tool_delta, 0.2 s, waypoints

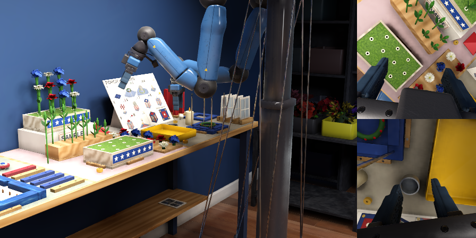R -1 454 2460, 3 100 3, -32 4 -95, 49. L -233 273 2037, -46 89 8, -4 -11 99, 94. Base. Camera 1425, 0 21 98, 100 0 0

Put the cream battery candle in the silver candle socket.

R485488498499499468500 L500500500 B500500500
